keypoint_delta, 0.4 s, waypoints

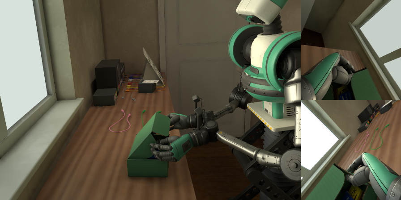R 9 494 1212, -92 21 -33, -33 4 94, 9, tips 14 30 124, 18 54 126, 3 55 125, -13 54 122, -27 53 109. L -11 483 989, -91 16 38, 35 -20 92, 0, tips 14 -35 125, 21 -48 125, 4 -51 125, -13 -52 121, -27 -49 110. Base. Camera 1371, -1 30 96, 100 5 0

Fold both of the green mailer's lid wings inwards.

R534499514510493473492500524t501490500i502516499m500514500r500516500l500519500 L500501499500501502500501502t503484495i500503499m500505498r500502500l500500500 B500500500
